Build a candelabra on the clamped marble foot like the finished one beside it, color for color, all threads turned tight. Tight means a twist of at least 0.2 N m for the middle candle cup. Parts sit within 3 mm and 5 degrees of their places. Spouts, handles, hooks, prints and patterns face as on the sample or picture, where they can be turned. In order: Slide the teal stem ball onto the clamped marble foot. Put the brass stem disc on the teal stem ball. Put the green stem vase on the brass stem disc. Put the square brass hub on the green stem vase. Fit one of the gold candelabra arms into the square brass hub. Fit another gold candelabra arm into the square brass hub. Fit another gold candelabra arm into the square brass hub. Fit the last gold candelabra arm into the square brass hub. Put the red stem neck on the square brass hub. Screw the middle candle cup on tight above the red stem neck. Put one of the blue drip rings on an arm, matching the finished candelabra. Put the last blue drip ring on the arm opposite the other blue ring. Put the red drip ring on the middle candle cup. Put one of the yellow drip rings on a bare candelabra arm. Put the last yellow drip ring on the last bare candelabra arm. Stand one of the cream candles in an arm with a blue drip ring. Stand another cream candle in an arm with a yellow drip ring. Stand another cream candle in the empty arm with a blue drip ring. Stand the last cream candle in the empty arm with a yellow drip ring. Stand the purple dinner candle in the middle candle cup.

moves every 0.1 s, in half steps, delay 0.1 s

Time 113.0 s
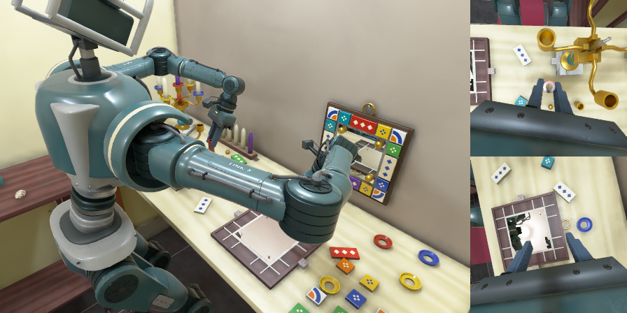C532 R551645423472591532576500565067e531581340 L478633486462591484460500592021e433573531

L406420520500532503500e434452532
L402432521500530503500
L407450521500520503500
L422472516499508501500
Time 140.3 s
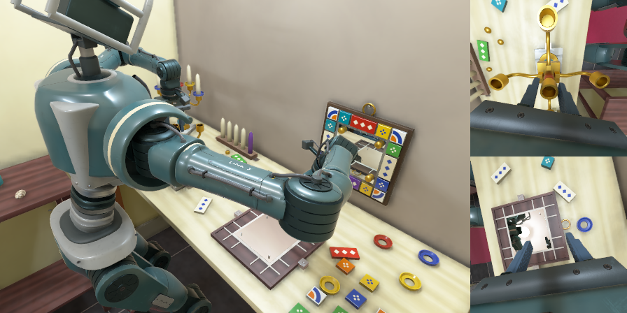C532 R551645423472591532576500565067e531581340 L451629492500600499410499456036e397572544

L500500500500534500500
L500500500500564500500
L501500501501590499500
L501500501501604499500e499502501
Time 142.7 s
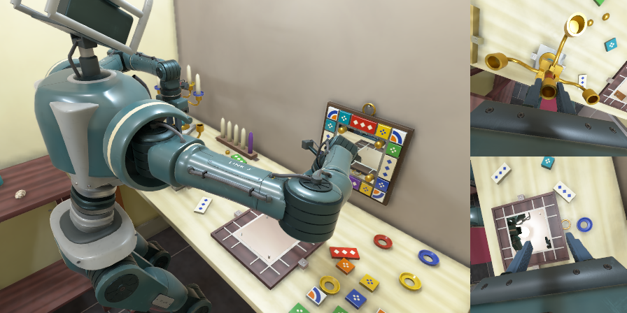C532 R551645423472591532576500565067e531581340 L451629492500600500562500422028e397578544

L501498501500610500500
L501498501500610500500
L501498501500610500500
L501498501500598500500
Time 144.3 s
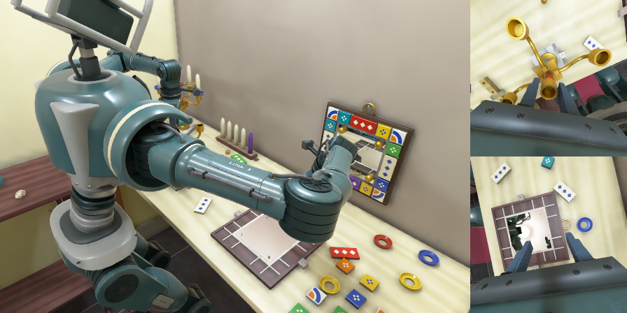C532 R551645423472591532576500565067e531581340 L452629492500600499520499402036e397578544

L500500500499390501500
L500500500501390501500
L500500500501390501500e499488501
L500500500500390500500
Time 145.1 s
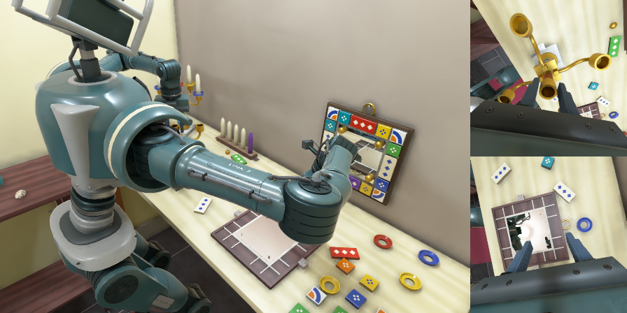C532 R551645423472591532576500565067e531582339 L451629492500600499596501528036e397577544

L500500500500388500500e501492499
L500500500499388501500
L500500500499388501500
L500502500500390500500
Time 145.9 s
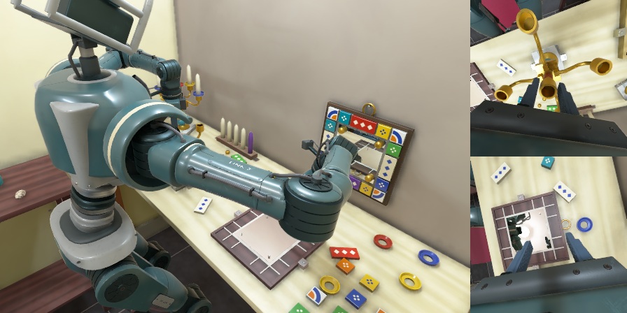C532 R551645423472591532576500565067e531581340 L451629492500600499462501593036e397574544

L500500500500390500500
L500500500500390500500e497490500
L500500500499390501500
L500500500499388501500
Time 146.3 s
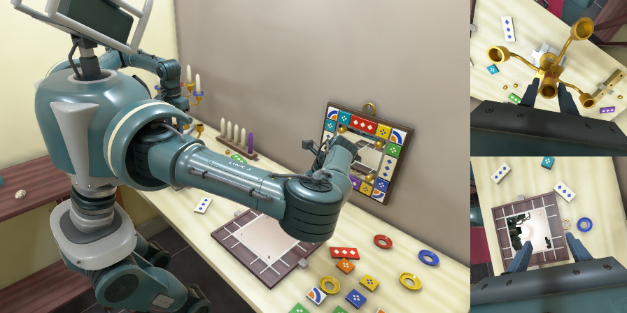C532 R551645423472591532576500565067e531581340 L451629492500600499406500534036e397573544

L500500500500392500500
L500500500500412500500
L500500500500438500500
L500500500500466500500
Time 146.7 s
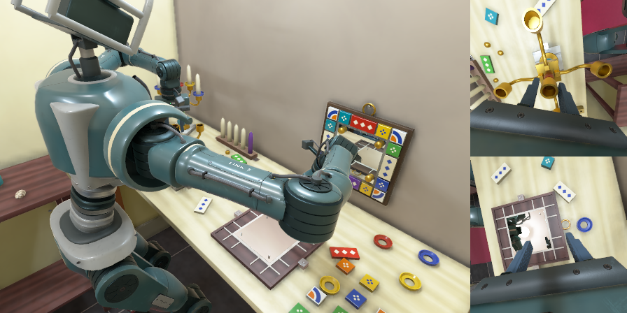C532 R551645423472591532576500565067e531581340 L451629492500600499406500465036e396572544

hold
hold
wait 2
L500502500
hold
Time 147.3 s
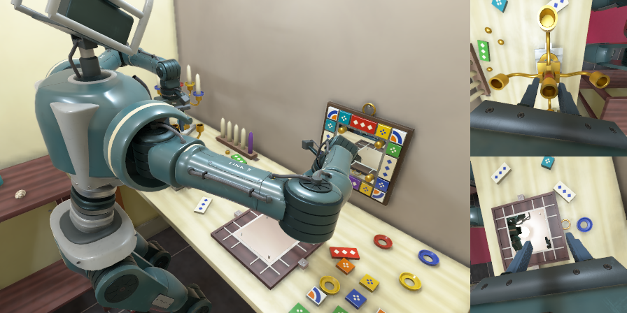C532 R551645423472591532576500565067e531581340 L451629492500600499410500456036e396572544

hold
hold
L500500500500522500480e501494499
L500500500500550500500
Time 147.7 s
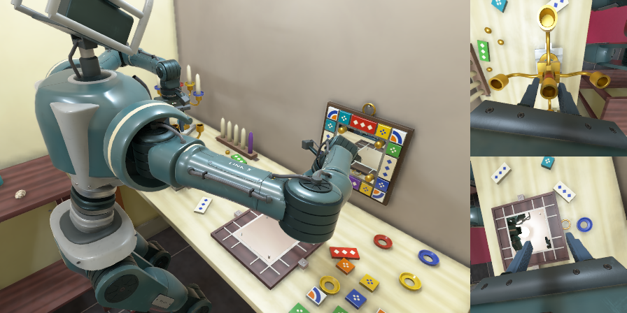C532 R551645423472591532576500565067e531581340 L451629492500600499408500462036e397572544

L500500500500578500500
L501500501500598500500
L501500501500608500500
L501500501501612499500e499500501
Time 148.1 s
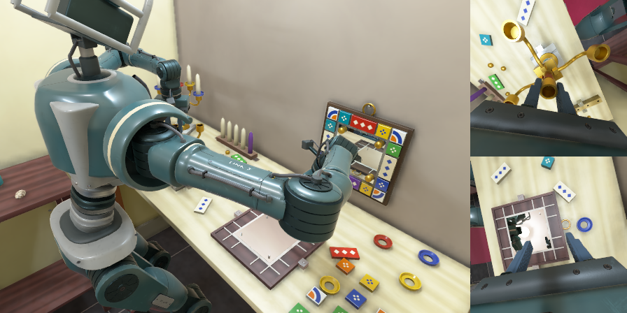C532 R551645423472591532576500565067e531581340 L451629492499600499404500529029e397573544

L501500501500612497500
L501500501500610497500
L501500501500610497500
L501500501500612497500
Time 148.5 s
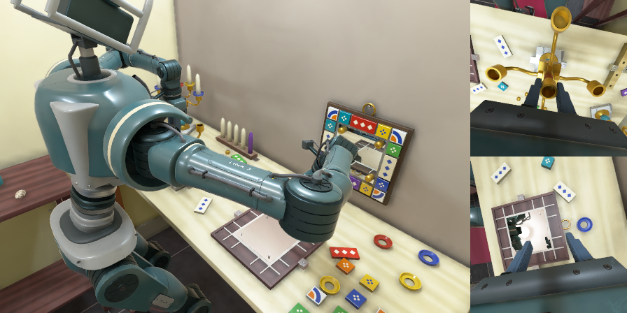C532 R551645423472591532576500565067e531581340 L451629492499600499457500590029e397574544

L501500501500610497500e497502500
L501500501499612499500
L501500501499612499500
L501500501499612499500
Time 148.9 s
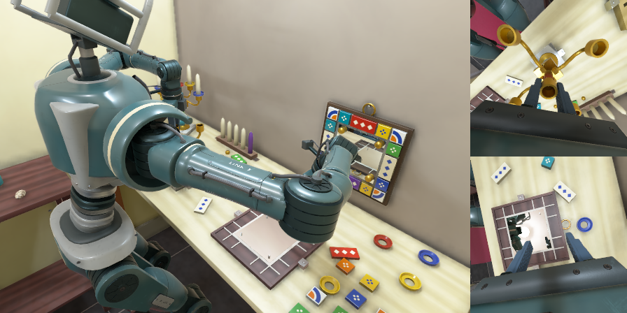C532 R551645422472591532576500565067e531581340 L451629492499600500538501593029e398575544

L501500501497610497500e496502498
L501500501497612497500
L501500501499612499500
L501500501499610499500
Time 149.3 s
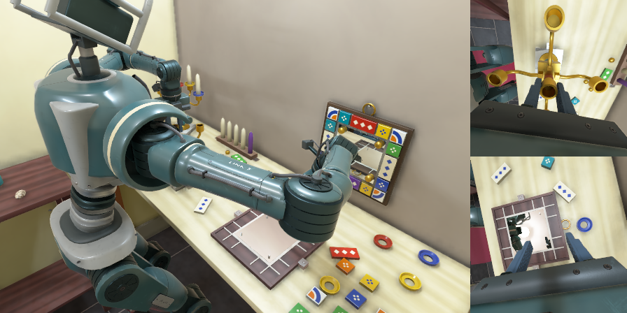C532 R551645422472591532576500565067e531581340 L451629492499600500594501534029e398576544

L501500501497610500500e497502500
L501500501497610500500
L501500501497610500500
L501500501497610500500
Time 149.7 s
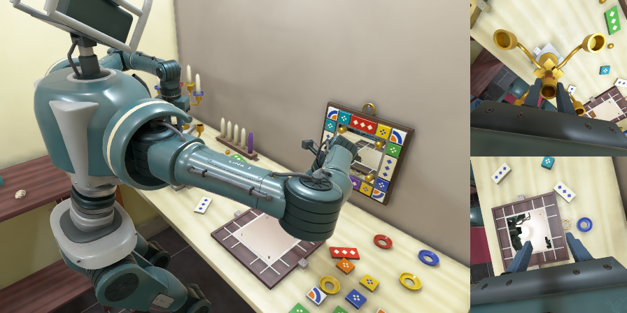C532 R551645423472591532576500565067e531580340 L451629492500600500589500454029e398577544

L501500501497612500500
L501500501497612500500e494500500
L501500501499610501500
L501500501499610501500
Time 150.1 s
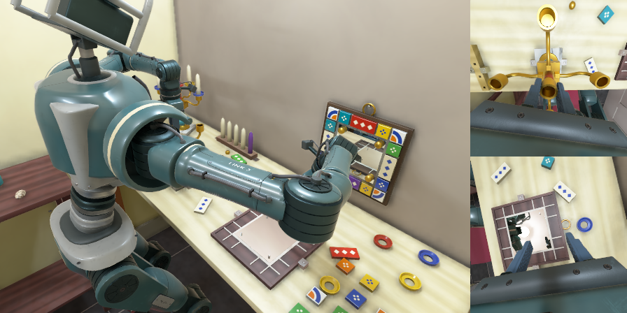C532 R551645422472591532576500565067e531582339 L451629492500600500525500403029e397578544

L501500501499610501500
L501500501499608501500e499500501
L501500501499588501500
L501498501499564501500
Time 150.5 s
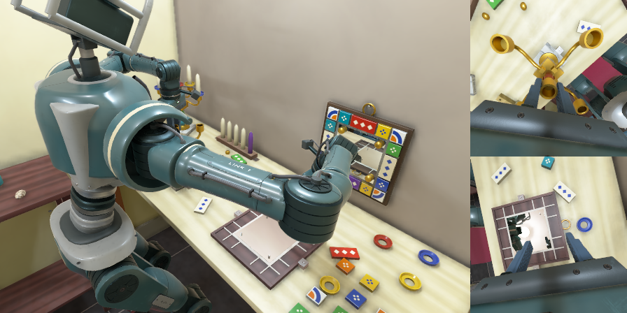C532 R551644423472591532576500565067e531581340 L451629492500600499451499413029e397579544

L501498501500534500500
hold
hold
L501498501499476501510
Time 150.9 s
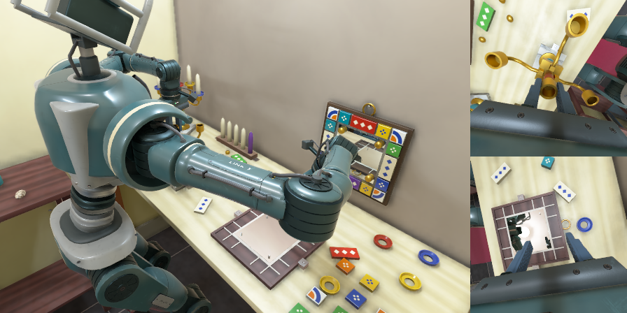C532 R551645423472591532576500565067e531581340 L451629492500600499438499421029e397579544

L501498501499448501508
L500500500500420500500
L500500500500402500500
L499500499499392501500e501494499
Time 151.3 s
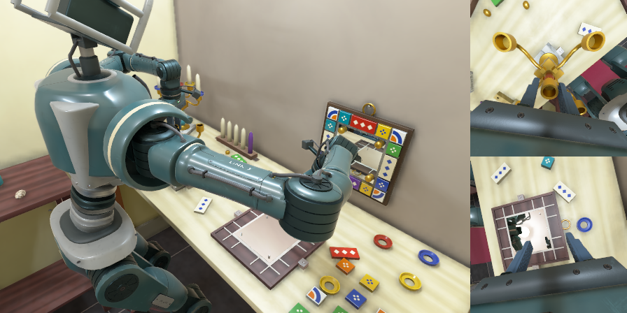C532 R551645423472591532576500565067e531581340 L451629492500600499488499401037e397579544

L500500500499388501500
L500502500501390501500
Re501500499 L500502500501390501500e501492499
L500500500500390500500
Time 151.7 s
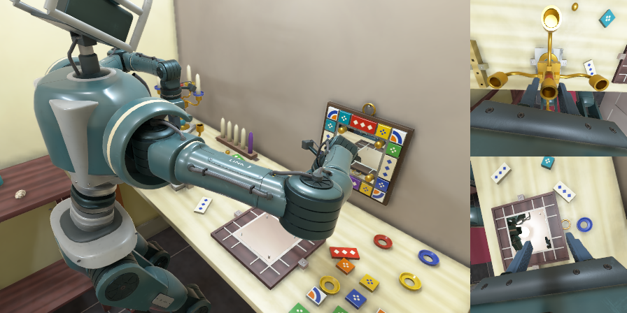C532 R551645423472591532576500565067e531580340 L451629492500600499565500424037e397578544

L500498500500388500500
L500498500499388501500
L500500500499388501500e501494499
Re497506500 L500500500500388500500
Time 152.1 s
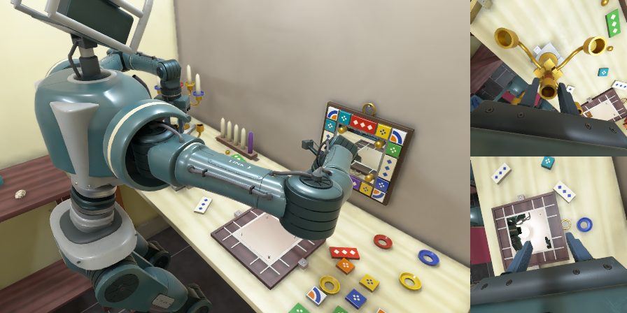C532 R551644423472591532576500565067e531579340 L451629492500600499600500498037e397577544

L499502499500390500500e497492500
L499500499499390501500
L500498500499390501500
L501500501501390501500
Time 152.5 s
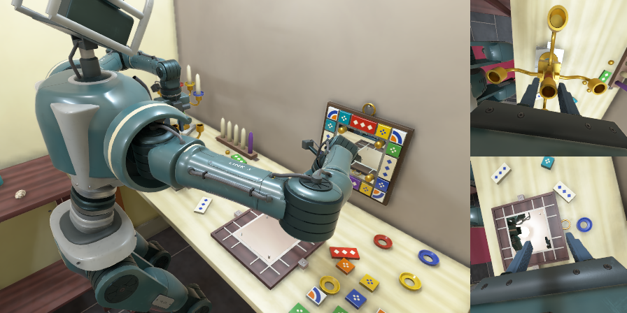C532 R551644423472591532576500565067e531581340 L451629492500600499569501573037e397576544

L501500501501390501500
L500500500500390500500e501492499
Re499500501 L499500499500390500500
L499500499499388501500
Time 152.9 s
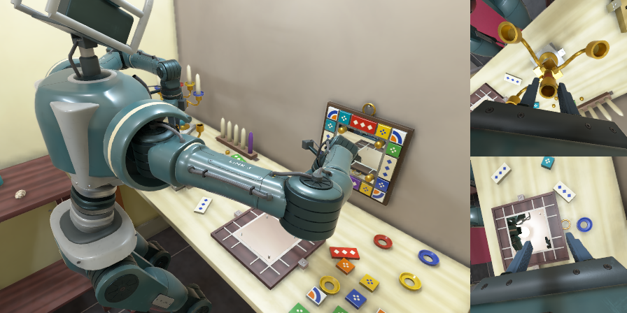C532 R551644423472591532576500565067e531580340 L451629492500600499492500600037e397575544

L500500500499390501500e497492500
L501498501500388500500
L500500500500388500500
L500502500500390500500
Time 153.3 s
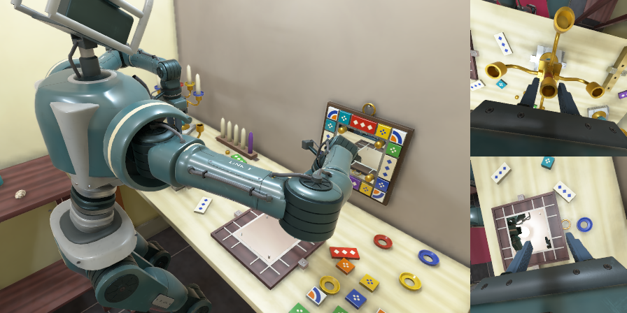C532 R551645423472591532576500565067e531581340 L451629492499600499421500561037e397573544

L500500500500390500500
L500500500500390500500e497488500
L500500500500392500500
L500500500500412500500
